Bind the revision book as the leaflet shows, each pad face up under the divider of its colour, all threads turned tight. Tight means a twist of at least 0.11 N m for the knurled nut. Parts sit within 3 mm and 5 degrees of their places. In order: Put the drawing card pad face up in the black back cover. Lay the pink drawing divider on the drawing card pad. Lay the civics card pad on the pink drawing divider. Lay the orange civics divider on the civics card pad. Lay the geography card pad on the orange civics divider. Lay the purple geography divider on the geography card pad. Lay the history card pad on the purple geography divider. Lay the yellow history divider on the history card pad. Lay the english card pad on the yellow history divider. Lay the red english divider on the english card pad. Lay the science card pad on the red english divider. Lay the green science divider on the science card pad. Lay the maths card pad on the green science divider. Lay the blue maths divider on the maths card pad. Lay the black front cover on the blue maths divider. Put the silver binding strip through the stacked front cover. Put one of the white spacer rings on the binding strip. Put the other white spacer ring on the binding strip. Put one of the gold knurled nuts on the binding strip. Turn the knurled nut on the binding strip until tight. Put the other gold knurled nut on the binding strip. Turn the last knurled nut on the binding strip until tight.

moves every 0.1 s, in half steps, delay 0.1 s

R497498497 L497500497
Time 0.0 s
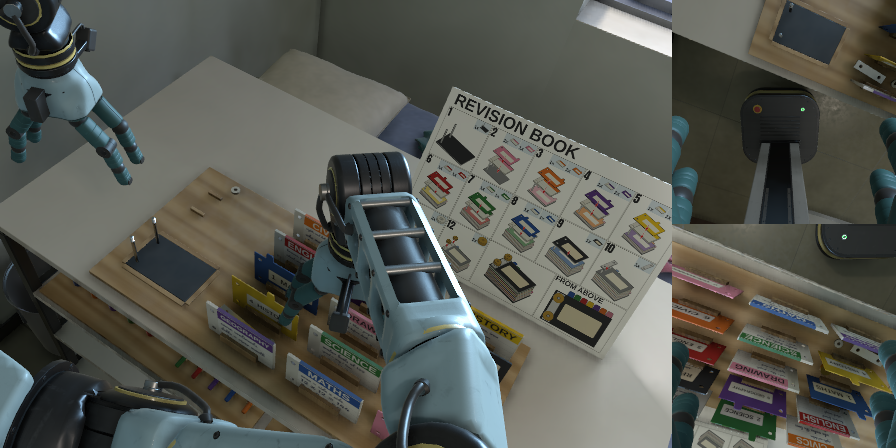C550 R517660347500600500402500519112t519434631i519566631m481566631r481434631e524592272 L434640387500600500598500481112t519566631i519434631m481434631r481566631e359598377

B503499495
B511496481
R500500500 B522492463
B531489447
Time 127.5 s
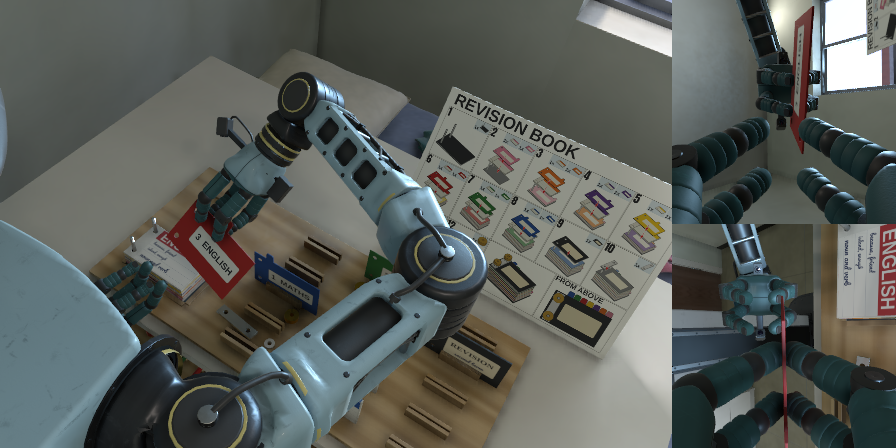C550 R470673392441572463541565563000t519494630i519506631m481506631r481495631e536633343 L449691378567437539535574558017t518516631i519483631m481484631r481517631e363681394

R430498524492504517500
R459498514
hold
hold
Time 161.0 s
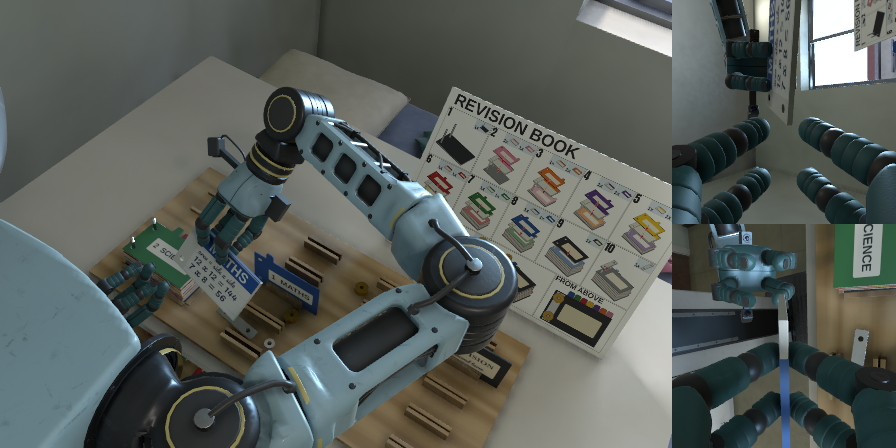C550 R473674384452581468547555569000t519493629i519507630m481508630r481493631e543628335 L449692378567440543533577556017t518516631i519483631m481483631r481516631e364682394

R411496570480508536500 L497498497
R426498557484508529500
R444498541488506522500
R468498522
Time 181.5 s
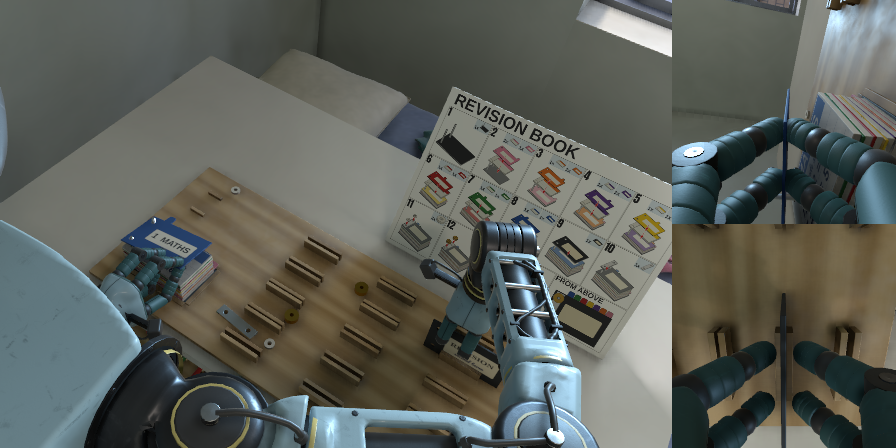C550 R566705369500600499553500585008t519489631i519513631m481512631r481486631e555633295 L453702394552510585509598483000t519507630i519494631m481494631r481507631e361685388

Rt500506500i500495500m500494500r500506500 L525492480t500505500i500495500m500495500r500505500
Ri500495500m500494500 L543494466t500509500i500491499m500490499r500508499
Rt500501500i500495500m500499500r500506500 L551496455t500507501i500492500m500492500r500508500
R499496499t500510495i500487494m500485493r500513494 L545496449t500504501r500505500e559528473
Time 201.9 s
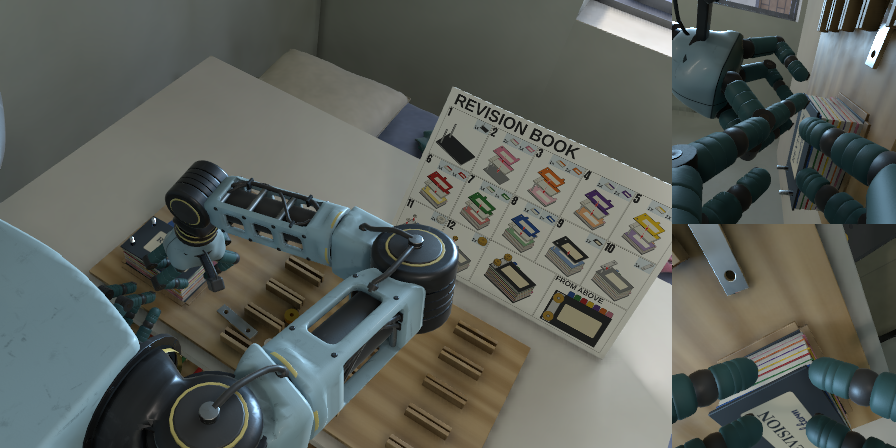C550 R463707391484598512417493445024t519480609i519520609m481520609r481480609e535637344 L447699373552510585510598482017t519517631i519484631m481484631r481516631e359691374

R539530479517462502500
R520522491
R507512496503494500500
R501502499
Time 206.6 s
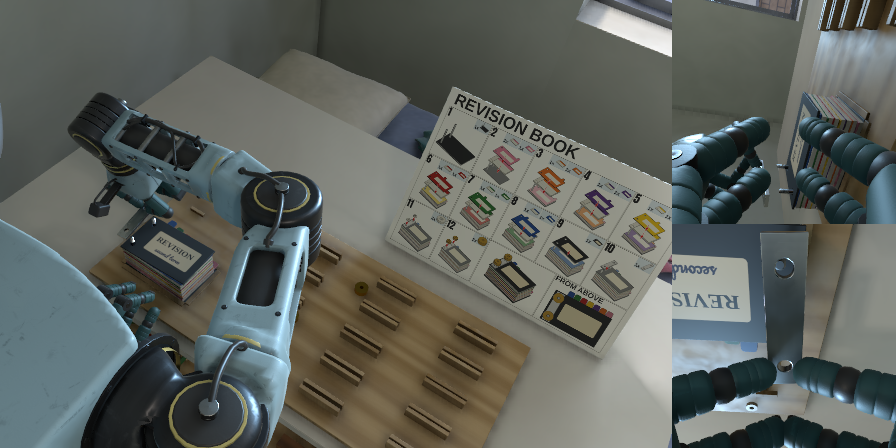C550 R442700423515596524413501549008t519489609i519512609m481505608r481494608e498638364 L447699373552510585510598482017t519517631i519484631m481484631r481516631e360691374

hold
Rt500505497i500491494m500494496r500506496
R501500499503500500500t500503498i500494496m500497498r500503498
Rt500502499i500495497m500498499r500502499
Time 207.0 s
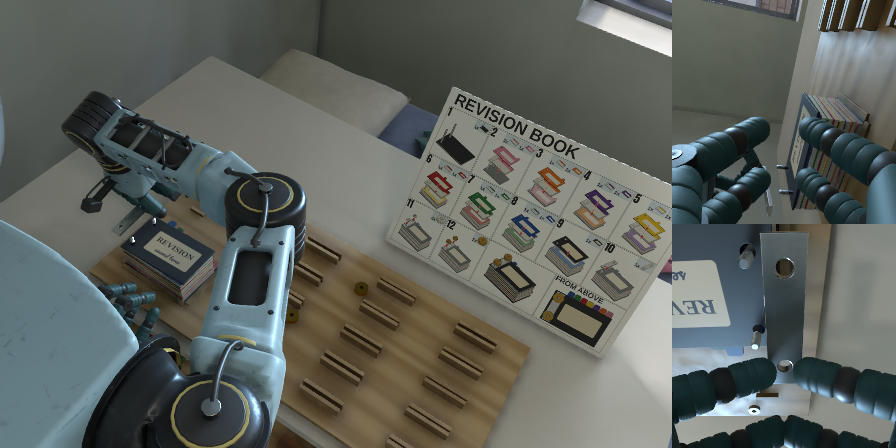C550 R441701424516596524416500554008t519489609i519512609m481506608r481494608e493640364 L447699373552510585510598482017t519517631i519484631m481484631r481516631e360691374

hold
Rr500503498
R506500494
R515506490e518496498
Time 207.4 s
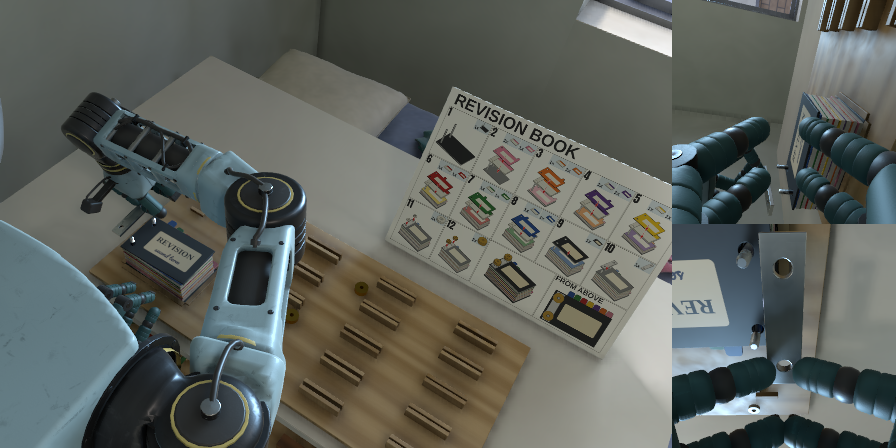C550 R441701424516595525416500554008t519488609i519512609m481506608r481494608e493640364 L447699373552510585510598482017t519517631i519484631m481484631r481516631e360691374

R524510487
R524510487500502500500
R517510488
R510510493
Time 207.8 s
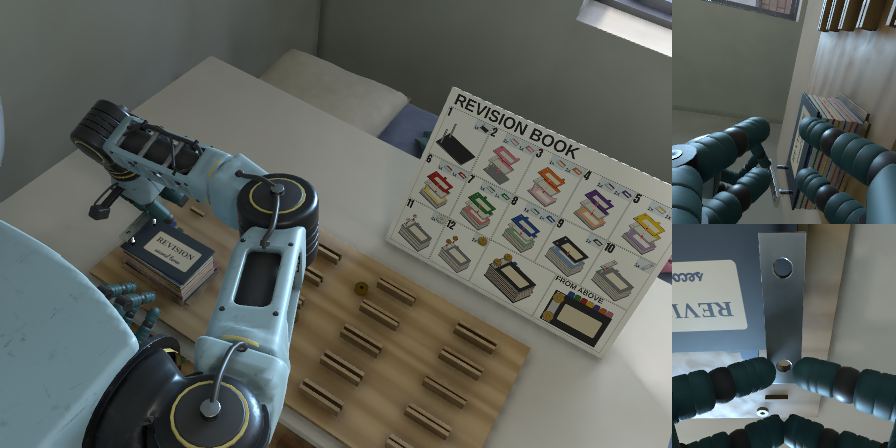C550 R445703422516595525416500554008t519488609i519512609m481506608r481494608e497639364 L447699373552510585510598482017t519517631i519484631m481484631r481516631e360691374

R504512496
R503514497
R501516499
R500520497
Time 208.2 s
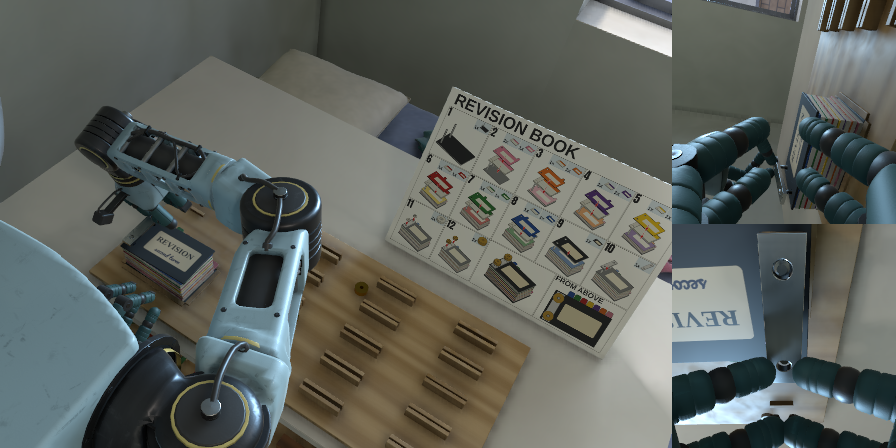C550 R445705422517595525416500555008t519488609i519512609m481506608r481494608e497640364 L447699373552510585510598482017t519517631i519484631m481484631r481516631e360691374

R500520497
hold
hold
hold
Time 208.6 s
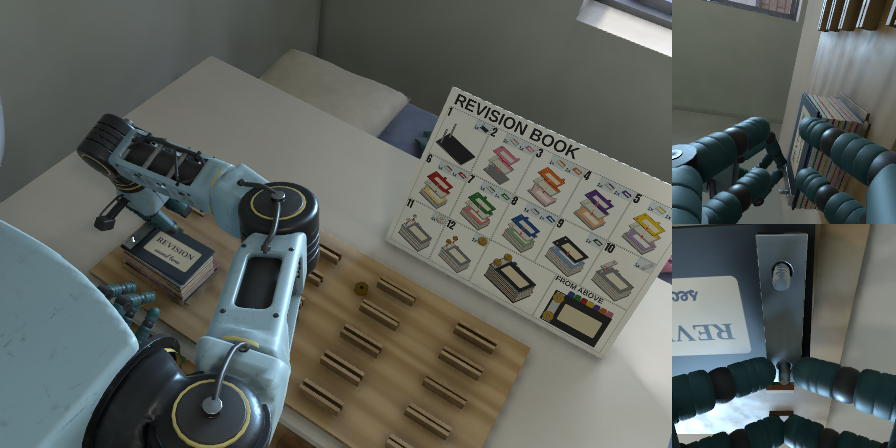C550 R445708422516595525416500555008t519488609i519512609m481506608r481494608e497642363 L447699373552510585510598482017t519517631i519484631m481484631r481516631e360691374

hold
Rt500501499i500497498m500498499r500502499
Rt500499500i500499500m500501500r500501500
Rt500498500i500502500m500502500r500498500
Rt500496500i500505500m500504500r500495500
Rt500493500i500508500m500511500r500488500
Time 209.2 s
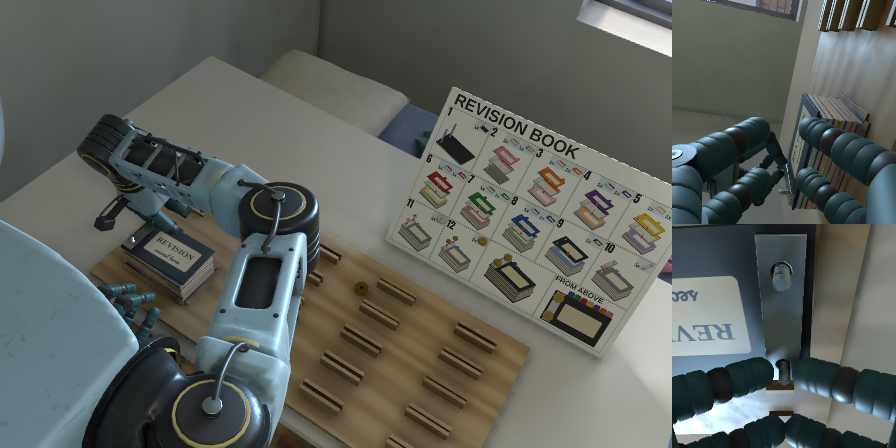C550 R445708422516595525416500555009t519487609i519513609m481508609r481493609e497642363 L447699373552510585510598482017t519517631i519484631m481484631r481516631e360691374

Rt500495500i500505500
Ri500503500
Rm500504500
R501488499
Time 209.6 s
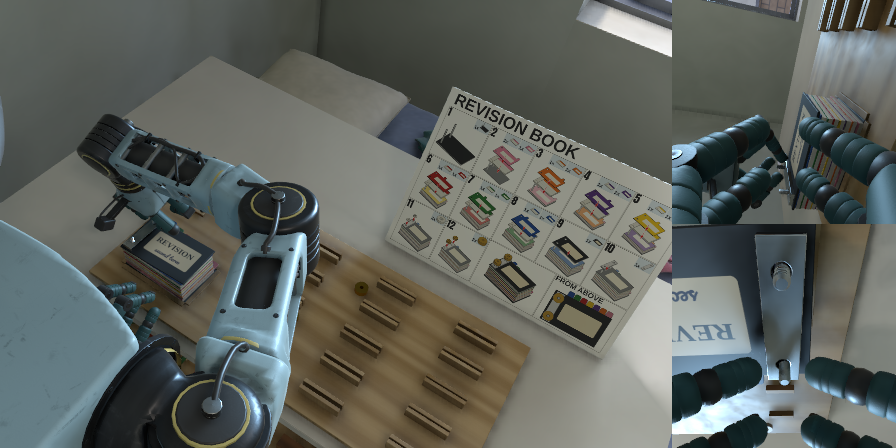C550 R445708422516595525416500555021t519481609i519518609m481518609r481482609e497642363 L447699373552510585510598482017t519517631i519484631m481484631r481516631e360691374

R501466499
R501444499
R500426497
R512434511503488500500
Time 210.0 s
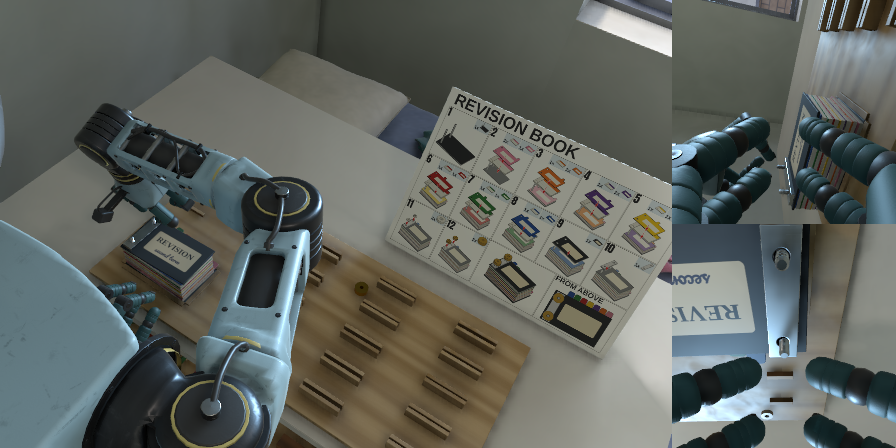C550 R445702422516595525416500555021t519481609i519519609m481519609r481481609e498640363 L447699373552510585510598482017t519517631i519484631m481484631r481516631e360691374

R531460537510470498500
R553492567516450498500e545486490
R567520586521438498500
R573534594523430497500
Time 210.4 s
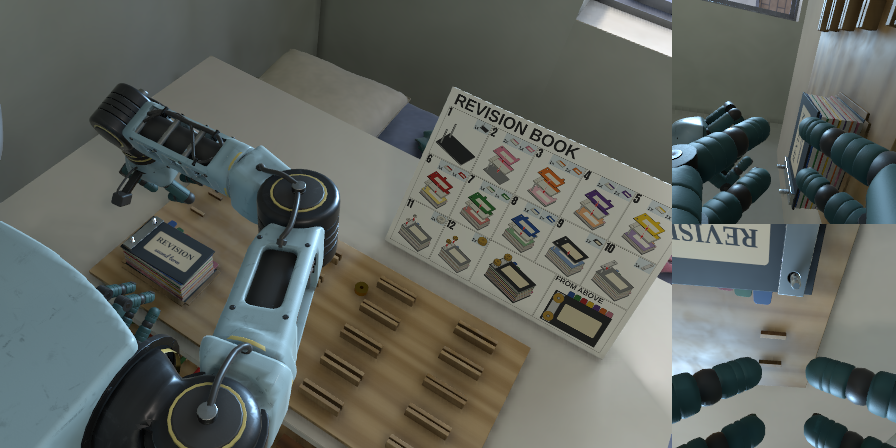C550 R451696430511594533407498538021t519481609i519519609m481519609r481481609e502636363 L447699373552510585510598482017t519517631i519484631m481484631r481516631e360691374

R576540597525428497500
R576542597525428497500
R575544596525428499500
R564544580523438499500
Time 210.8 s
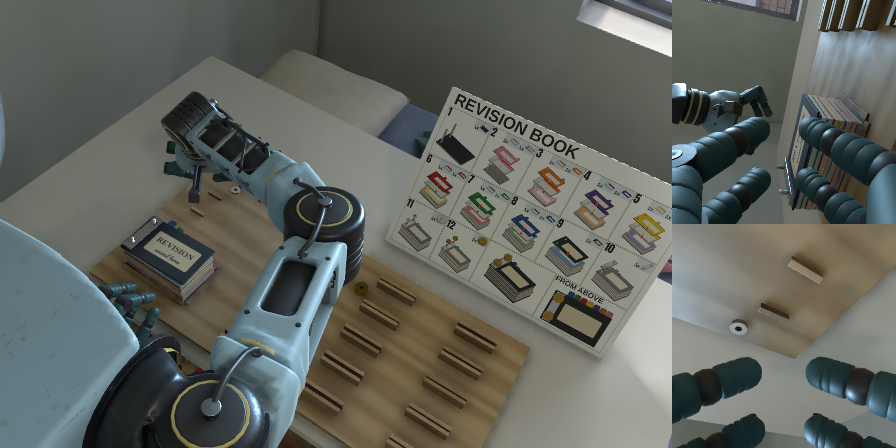C550 R463703447496588546400498495021t519481609i519519609m481519609r481481609e509640360 L447699373552510585510598482017t519517631i519484631m481484631r481516631e360691374

R548544557518456498500
R528536532513476498500
hold
R503508503
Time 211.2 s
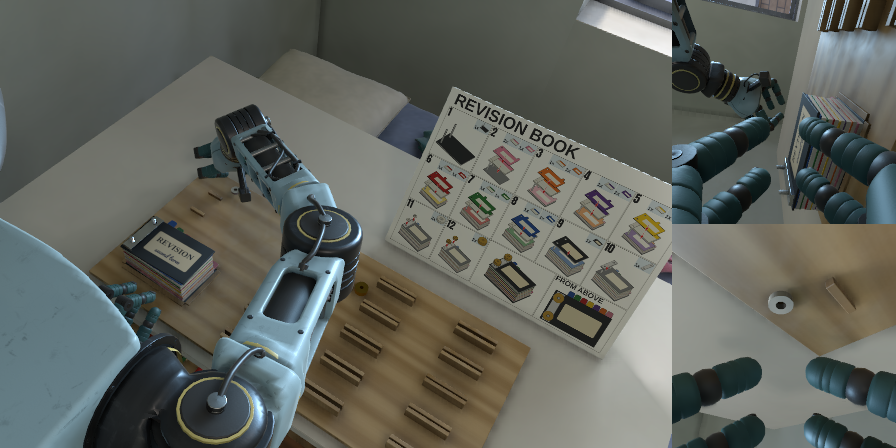C550 R471710457484584552405500470021t519481609i519519609m481519609r481481609e509647359 L447699373552510585510598482017t519517631i519484631m481484631r481516631e360691374

hold
hold
hold
R500518497
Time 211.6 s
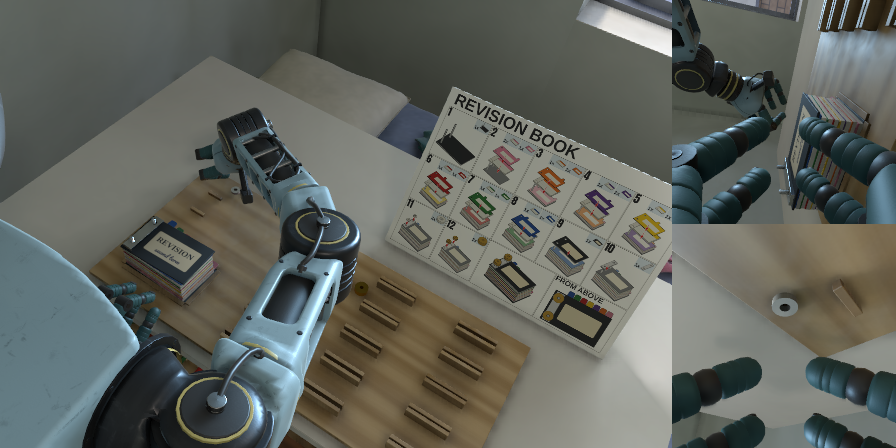C550 R471711457483584552405500470021t519481609i519519609m481519609r481481609e508647359 L447699373552510585510598482017t519517631i519484631m481484631r481516631e360691374

R497536497
R497548497
R500546497
R500536497
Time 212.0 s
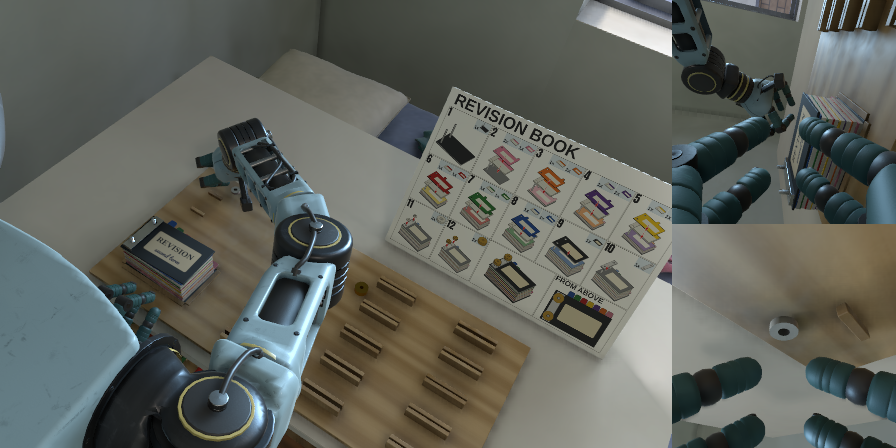C550 R471717457483584552405500470021t519481609i519519609m481519609r481481609e506650359 L447699373552510585510598482017t519517631i519484631m481484631r481516631e360691374

R501524496
R500512497
hold
hold
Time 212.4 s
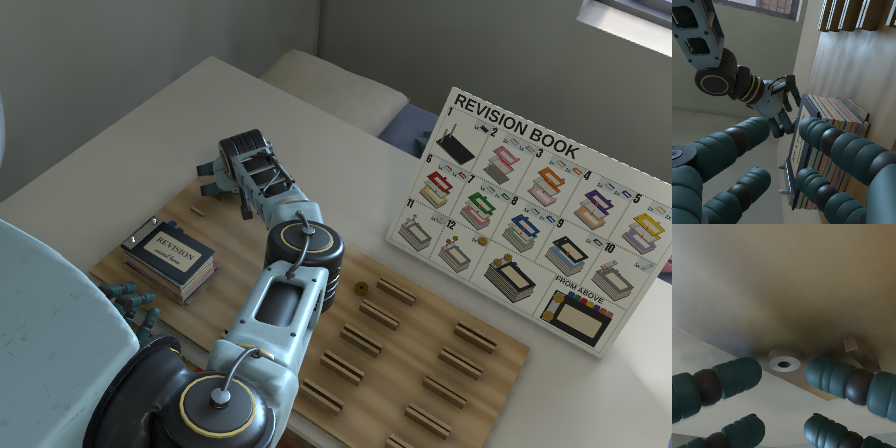C550 R471721457483584552405500470021t519481609i519519609m481519609r481481609e504653359 L447699373552510585510598482017t519517631i519484631m481484631r481516631e360691374

hold
Rt500505500i500495500m500495500r500505500
hold
Rt500505500m500495500
Rt500505500i500495500m500495500r500505500
Rt500505500i500495500m500495500r500505500
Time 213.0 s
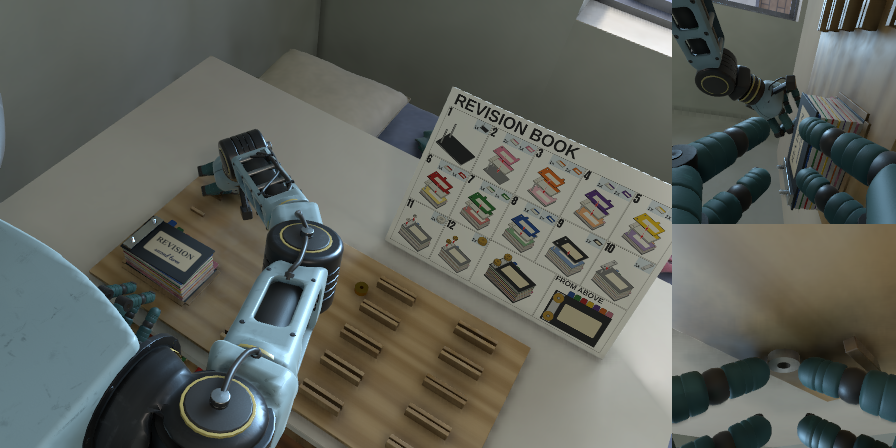C550 R471721457484584552405500470013t519486609i519515609m481515609r481486609e504653359 L447699373552510585510598482017t519517631i519484631m481484631r481516631e360691374

Rt500501500i500498500m500495500r500505500
Rt500499500i500501500m500495500r500505500
Rm500495500r500505500
Rm500495500r500505500
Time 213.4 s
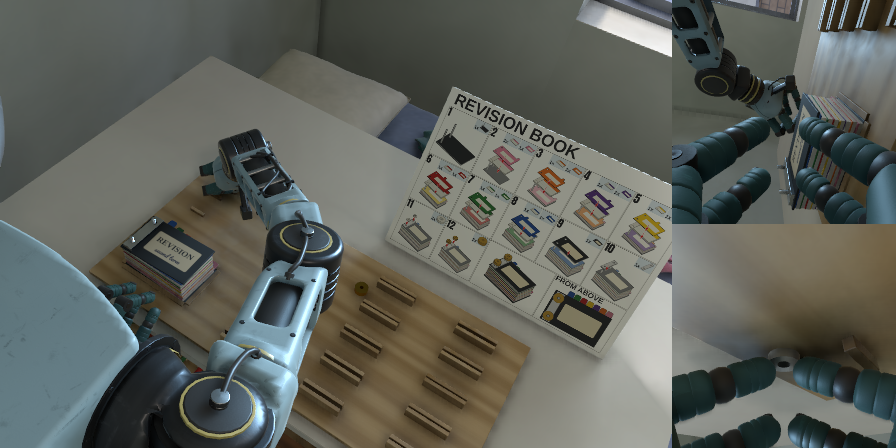C550 R471721457484584552405500470008t519488609i519513609m481509609r481491609e504653359 L447699373552510585510598482017t519517631i519484631m481484631r481516631e360691374

Rt500502499i500498499m500499499r500501499
Rt500503498i500495497m500498497r500502497
Ri500495498
R500496497m500497498
R500488497t500503499i500496498m500497498r500503498
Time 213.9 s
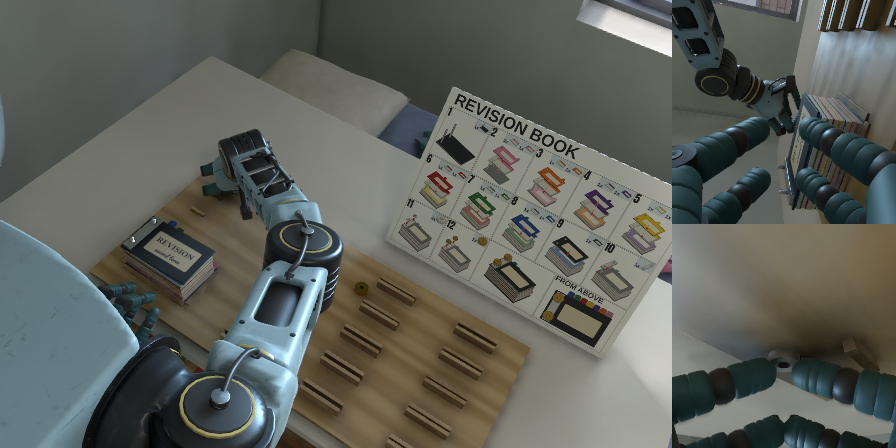C550 R471721457484584552405500470007t519489608i519512608m481506608r481494608e504653359 L447699373552510585510598482017t519517631i519484631m481484631r481516631e360691374

R497482494
R490476488e518482501
R477470469
R458460449
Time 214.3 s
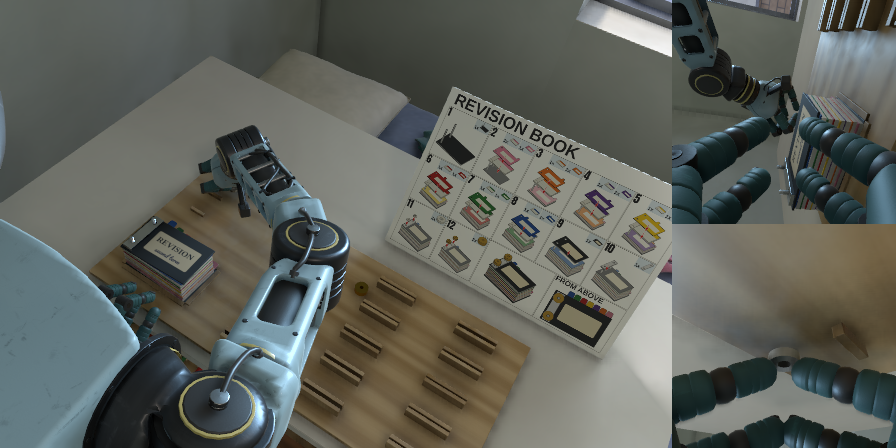C550 R470718456484584553405500470007t519489609i519512608m481506608r481494608e506651359 L447699373552510585510598482017t519517631i519484631m481484631r481516631e360691374

R440452429t500503498i500495497m500497498r500503498
R429444416t500504497i500494496m500496497r500504497
R426442410i500493496m500495496r500505496
R423440410t500505497i500492495m500494496r500506496e521468498
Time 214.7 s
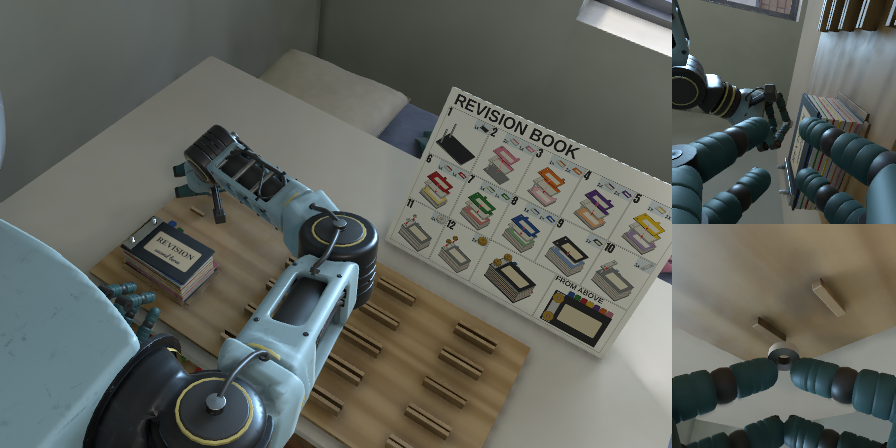C550 R459710444484583553405500470005t519489608i519511608m481506608r481494607e514646357 L447699373552510585510598482017t519517631i519484631m481484631r481516631e360691374

R423442410t500505496m500493495r500507495e513464501
R424444411i500491494
R433458422t500506496
R449480440
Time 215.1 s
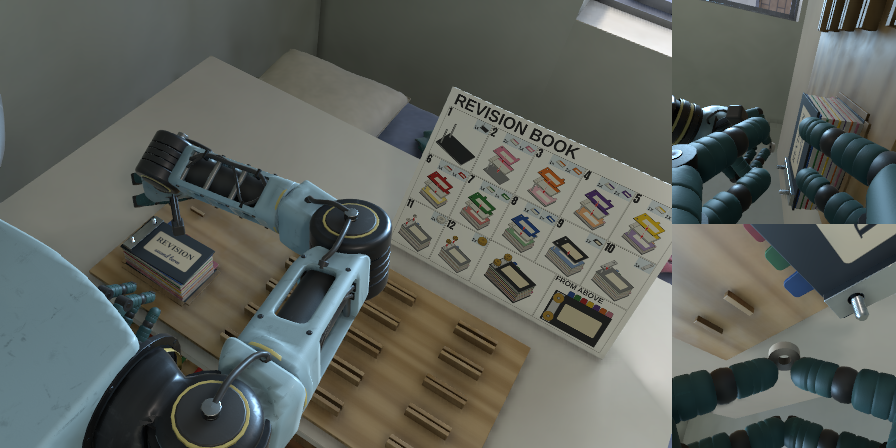C550 R446700429484583553405500470005t519490608i519511609m481505607r481494607e517640357 L447699373552510585510598482017t519517631i519484631m481484631r481516631e360691374

R468500461
hold
Rt500504498i500493495m500496497r500504497
Rt500502499i500495496m500498499r500502499
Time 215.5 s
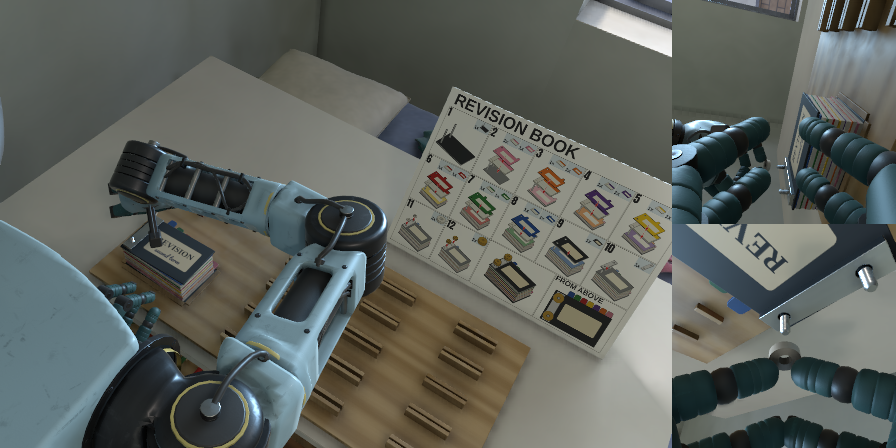C550 R441699423484583553405500470005t519490608i519511609m481506607r481494607e516640358 L447699373552510585510598482017t519517631i519484631m481484631r481516631e360691374

hold
hold
R499502499496500499500i500495497
R499504499493500499500
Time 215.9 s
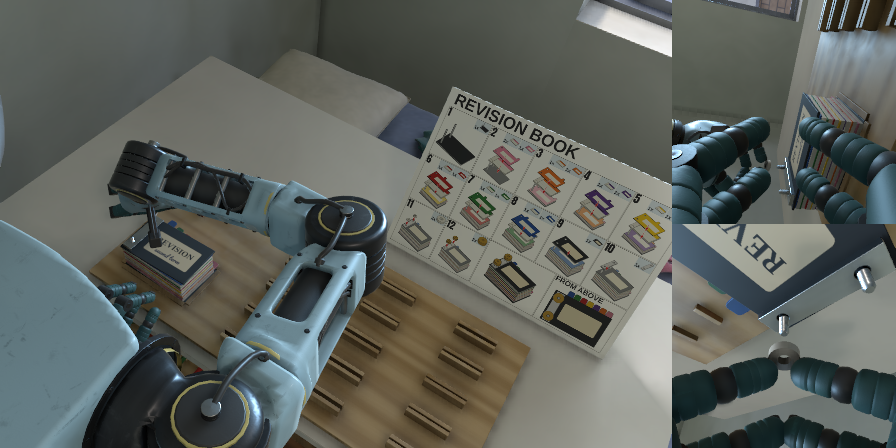C550 R441699423483584552405500470006t519489609i519511608m481506608r481494608e516640358 L447699373552510585510598482017t519517631i519484631m481484631r481516631e360691374

R499506499489500497500
R499508499489500497500
R501508499491500497500
R501508499494500497500
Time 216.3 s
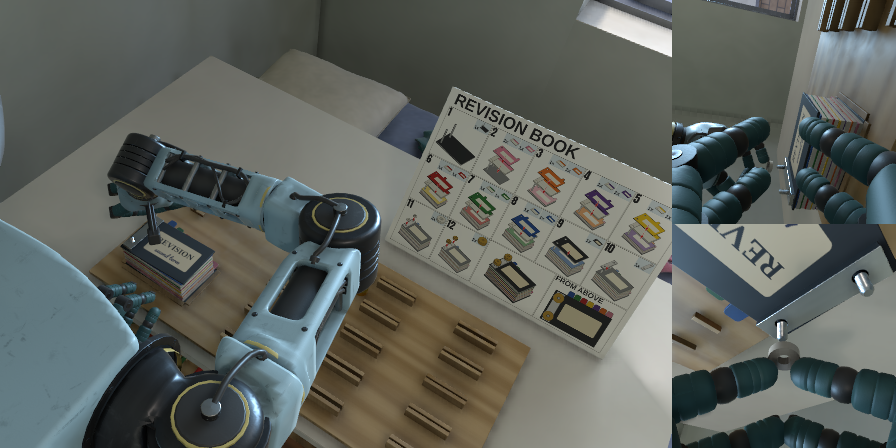C550 R441701423485587547405499470006t519489609i519511609m481506608r481494608e514640359 L447699373552510585510598482017t519517631i519484631m481484631r481516631e360691374

R501508499496500499500
R500510497
R500510497
R500512497
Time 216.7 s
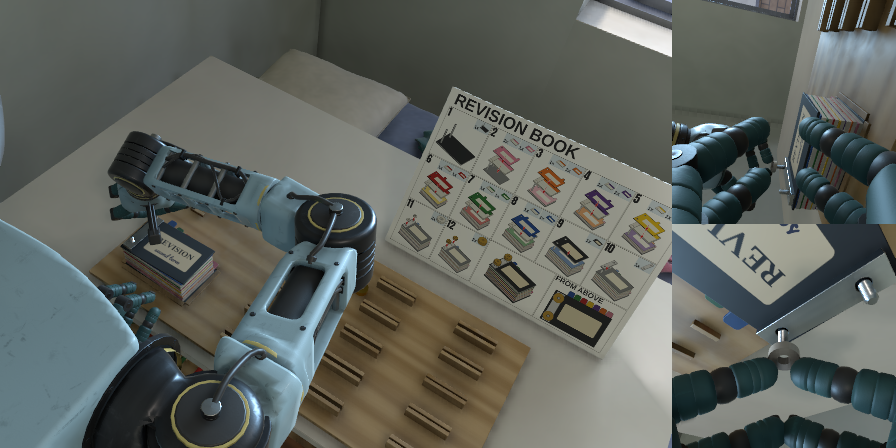C550 R441703423485588545405499470006t519489609i519511609m481506608r481494608e513641359 L447699373552510585510598482017t519517631i519484631m481484631r481516631e360691374

R501514499
R501516499
hold
hold
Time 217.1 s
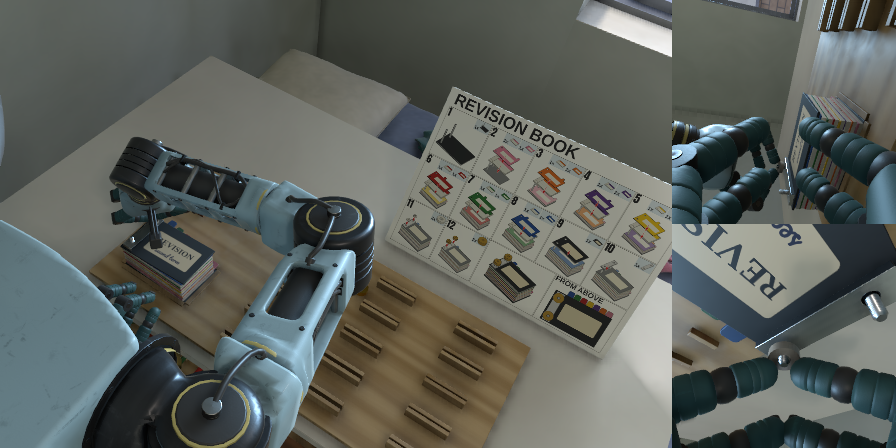C550 R441705423485588545405499470006t519489609i519511609m481506608r481494608e513642359 L447699373552510585510598482017t519517631i519484631m481484631r481516631e360691374

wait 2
Rt500501499i500498498m500499499r500501499
Rt500500501i500500501m500500501r500500501
Rt500498500i500502500m500502500r500498500
Rt500495500i500505500m500504500r500496500
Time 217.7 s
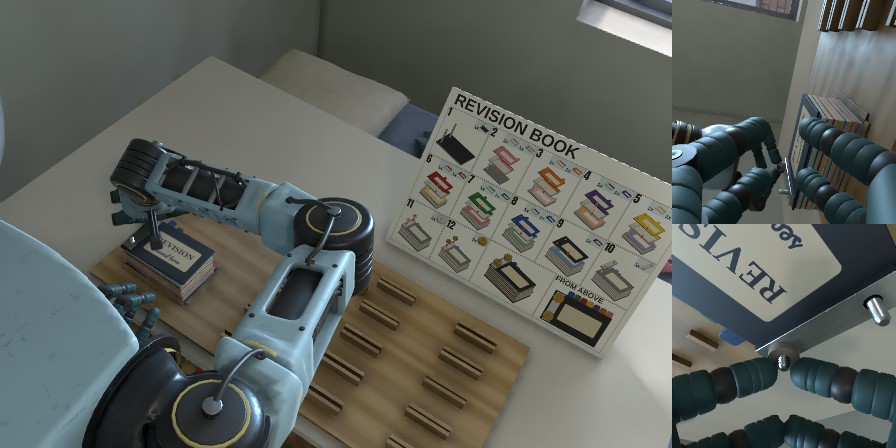C550 R441706423485588545405499470006t519489609i519511608m481507608r481493608e513642359 L447699373552510585510598482017t519517631i519484631m481484631r481516631e360691374

Rt500492500i500508500m500511500r500489500
Ri500506500
Rm500508500
Rm500504500r500496500
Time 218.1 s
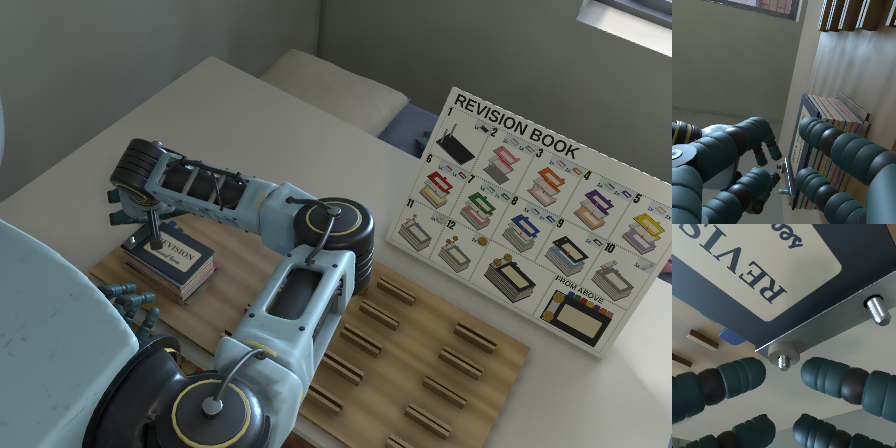C550 R441706423485588545405499470019t519482609i519517609m481515609r481485608e513642359 L447699373552510585510598482017t519517631i519484631m481484631r481516631e360691374

R500488497
R500466497
R500440497
R501424496500504500500
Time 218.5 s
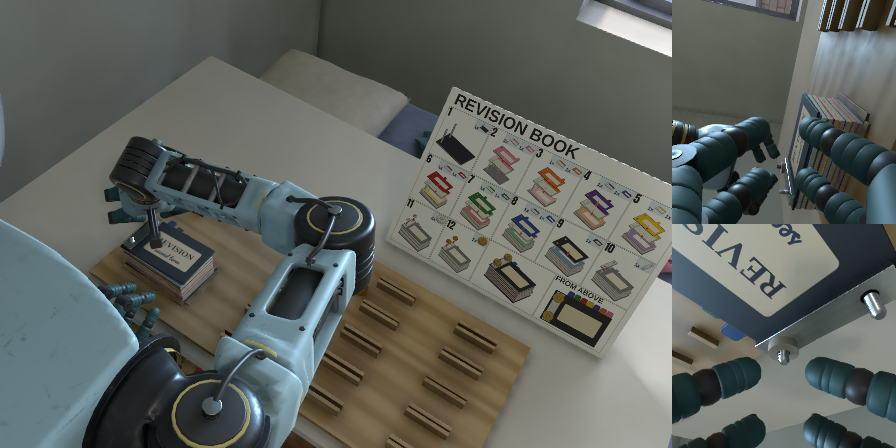C550 R441704423485588545405499470021t519481609i519519609m481518609r481482609e513641359 L447699373552510585510598482017t519517631i519484631m481484631r481516631e360691374

R508430486501520499500
R522458471503544497500
R533484460503568497500e497482503
R540504452503582497500
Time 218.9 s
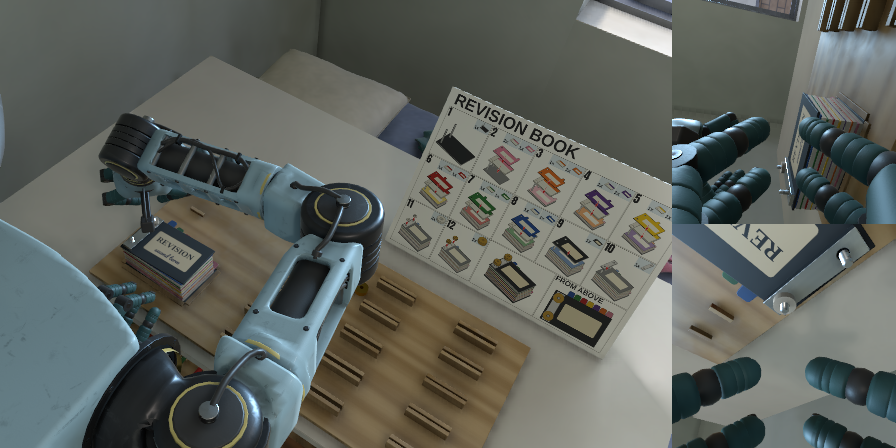C550 R442693421490588547402500480021t519481609i519519609m481518609r481481609e514636359 L447699373552510585510598482017t519517631i519484631m481484631r481516631e360691374

R543510449504588496500
R542514447504588496500
R544514448504588496500
R544516448504590496500
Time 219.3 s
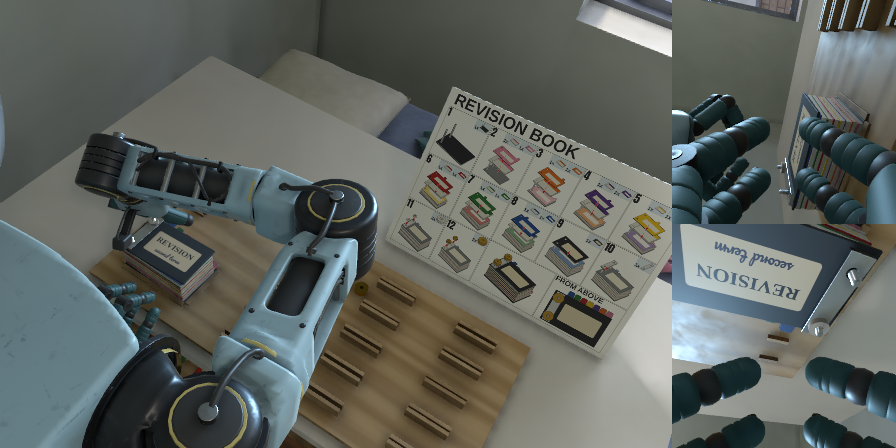C550 R450694413515587547404501529021t519481609i519519609m481519609r481481609e512636360 L447699373552510585510598482017t519517631i519484631m481484631r481516631e360691374

R544516448504590496500e475522506
R544516448504590496500e476504508
R544514451504590496500e476478511
R544514451504590496500e479462510
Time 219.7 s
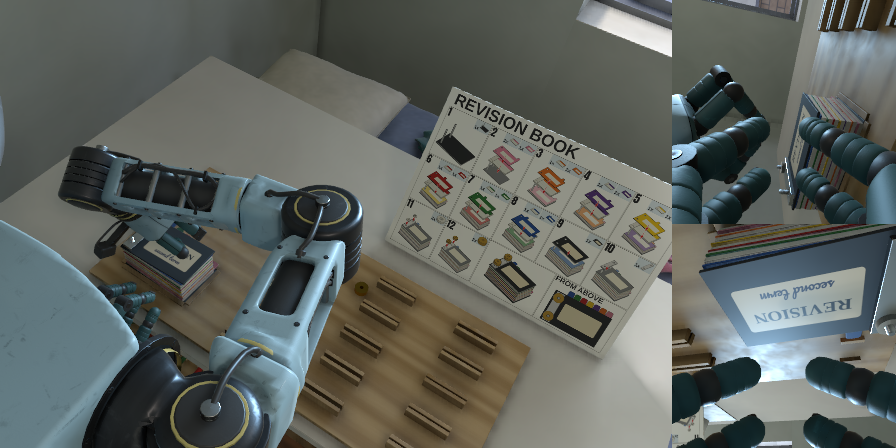C550 R458696404539586534432501574021t519481609i519519609m481519609r481481609e508639361 L447699373552510585510598482017t519517631i519484631m481484631r481516631e360691374

R545514452503590494500e479452510
R547514451501590496500e487452507
R547514451500588497500e494454503 Le500502500
R548512452501588499500e504460498
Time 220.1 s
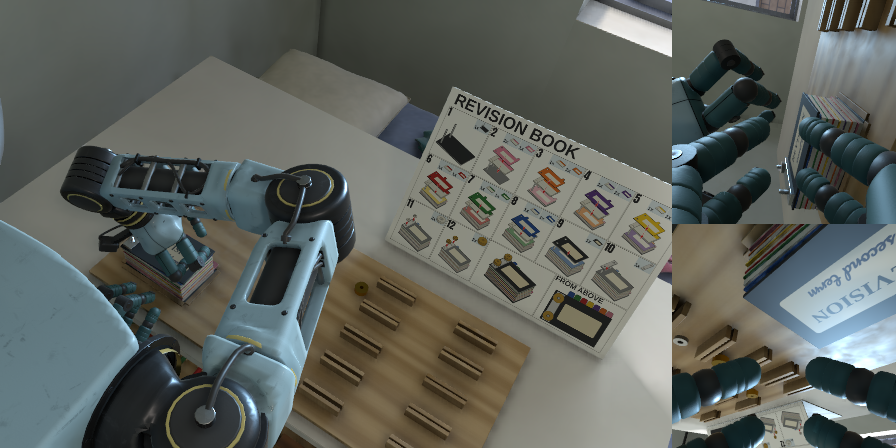C550 R466699396553584511479500598021t519481609i519519609m481519609r481481609e505632362 L447699373552510585510598482017t519517631i519484631m481484631r481516631e360691374

R548512452500588500500e515476495
R548512452500588500500e528486491
R548514452499588501500e538488486
R548514452500588500500
